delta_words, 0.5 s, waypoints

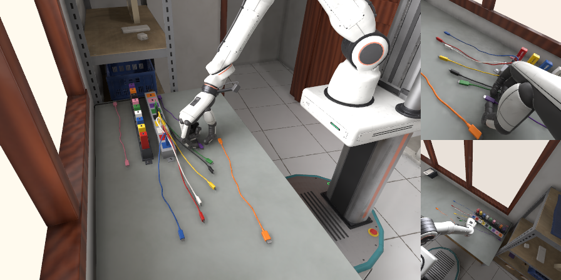R -34 648 814, 14 96 -24, -86 0 -51, 9, tips 25 45 155, 25 89 157, 9 61 105, -14 57 94, -30 56 85. Base. Camera 651, 0 61 80, 100 0 0

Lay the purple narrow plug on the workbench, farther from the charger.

R down 5 close 1t500500500i500500500m500500499r500500499l500500500 B500500500
